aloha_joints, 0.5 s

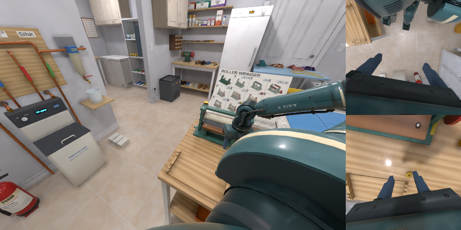R joints 40 121 -72 125 -85 54 51, 210 -501 108, 1 -1 -100, -71 -70 0, 50. L joints 153 38 -101 114 -34 98 -106, 260 124 447, 0 0 -100, 0 100 0, 110. Torso joints 417. Base. Head -39 34. Camera 98 -55 543, 64 -51 -57, -62 -78 0
[2.674, 0.666, -1.771, 1.981, -0.589, 1.704, -1.848, 1.00, 0.692, 2.118, -1.254, 2.177, -1.475, 0.947, 0.897, 0.46, 0.417, 0.000, 0.000, 0.000, -0.674, 0.602]

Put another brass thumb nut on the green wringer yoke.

[2.675, 0.666, -1.770, 1.982, -0.589, 1.704, -1.848, 1.00, 0.656, 2.155, -1.415, 2.276, -1.619, 0.780, 0.841, 0.46, 0.417, 0.000, 0.000, 0.000, -0.674, 0.601]
